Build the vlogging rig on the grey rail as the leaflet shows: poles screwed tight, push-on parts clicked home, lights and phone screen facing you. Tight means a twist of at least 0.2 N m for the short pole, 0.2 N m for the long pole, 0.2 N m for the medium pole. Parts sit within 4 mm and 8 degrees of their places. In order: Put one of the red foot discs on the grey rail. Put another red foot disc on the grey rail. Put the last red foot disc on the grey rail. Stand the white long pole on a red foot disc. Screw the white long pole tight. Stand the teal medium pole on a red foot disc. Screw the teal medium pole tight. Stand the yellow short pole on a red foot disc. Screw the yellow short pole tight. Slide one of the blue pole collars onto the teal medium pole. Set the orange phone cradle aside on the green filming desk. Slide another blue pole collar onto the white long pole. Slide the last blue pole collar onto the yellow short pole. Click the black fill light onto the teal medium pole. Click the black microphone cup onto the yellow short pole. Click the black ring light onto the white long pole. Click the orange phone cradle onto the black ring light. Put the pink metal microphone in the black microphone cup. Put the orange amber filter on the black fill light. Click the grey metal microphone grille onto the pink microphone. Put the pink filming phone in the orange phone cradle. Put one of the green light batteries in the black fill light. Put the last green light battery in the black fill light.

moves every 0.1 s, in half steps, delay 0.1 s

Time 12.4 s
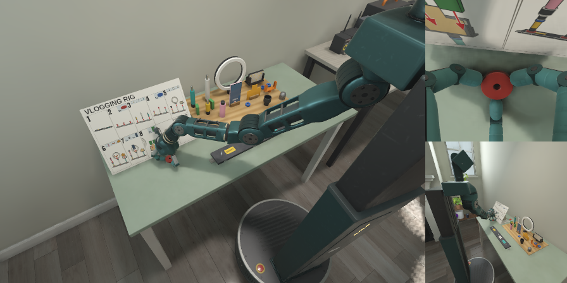C549 R450712403495600507599504513040t500472636i524514637m475514637e534646386

Rm505497500
Rt500499499i499499499m501499499
Rt500501498i496498497m504498497
Rt500502497i495497496m505497496
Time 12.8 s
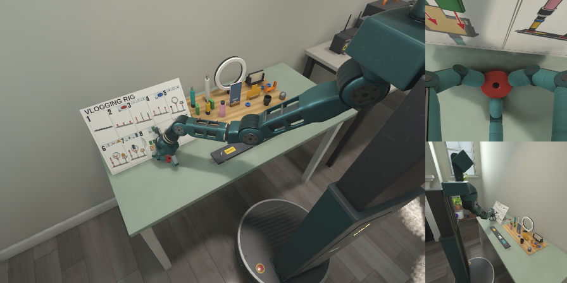C549 R450712403495600507599504513035t500474637i522513637m477513637e534646386

R500494500m504498497
R501486498t500503499
R501484498m503498499
R503486499i496497498
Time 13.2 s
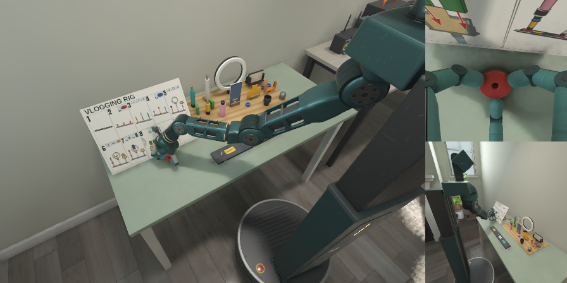C549 R450710403495600507599504513035t500473636i522513636m478513636e534646386

R500490500
R500496500
hold
hold
R520492502t500505497i494496496m505497497
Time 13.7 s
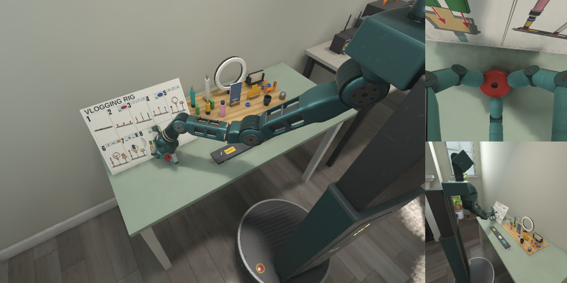C549 R450709403495600507599504513035t500473636i522513636m478512636e535646386

R541484505498500499500t500506497i493495496m506496497
R562474508i493495496
R577466507497500498500i493495496
R587464506i493495496m506496496
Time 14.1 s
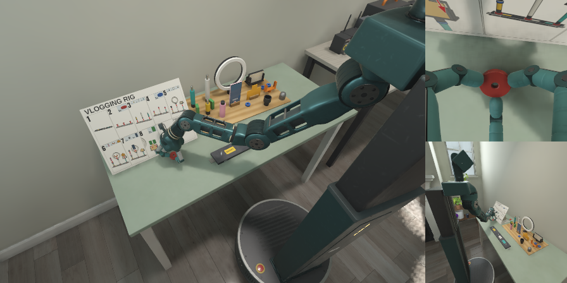C549 R458705404495600507599504513035t500473636i522513636m478512636e542653386

R587462509497498498500i493495496m506496496
R590462508495498497500i493494496m506496496
R590464508i493494496
R593464507497500498500i493494496
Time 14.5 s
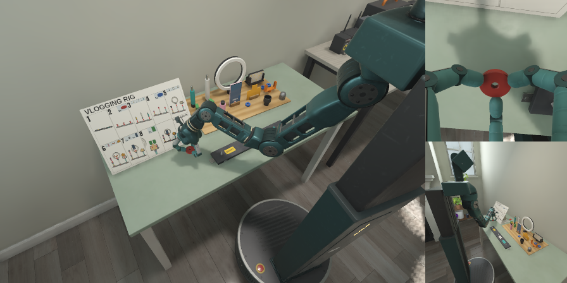C549 R477697405496600504599504513035t500473637i522513636m478512636e556662386

R593464507497500498500i493494495m506496496
R590468508497500498500i493494495m506495496
R588476507i493494495m506495496
R575490506498500496500i493494496m506495497
